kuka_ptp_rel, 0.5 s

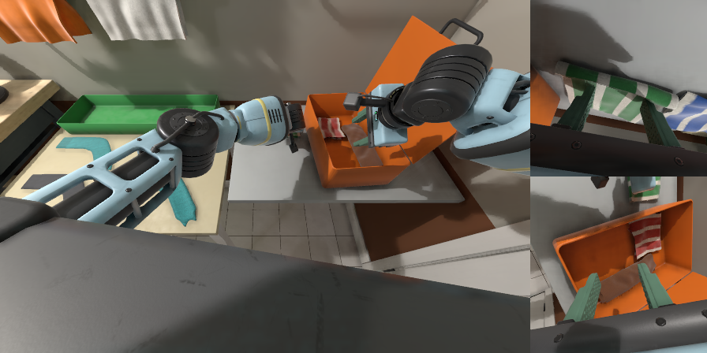R joints 109 44 -76 116 62 -84 -32, 550 -168 988, 51 9 -86, 84 18 52, 50. L joints 104 -7 -110 37 56 -52 -103, 738 26 799, 63 12 -77, -19 98 0, 60. Torso joints 408. Base. Head 9 57. Camera 181 11 1300, 53 9 -84, 16 -99 0

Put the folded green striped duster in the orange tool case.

R: PTP_REL {A1 -0.08, A2 0.00, A3 -0.04, A4 -0.03, A5 -0.07, A6 0.07, A7 -0.01}
L: PTP_REL {A1 0.65, A2 2.69, A3 2.02, A4 6.53, A5 3.21, A6 -4.29, A7 -1.03}
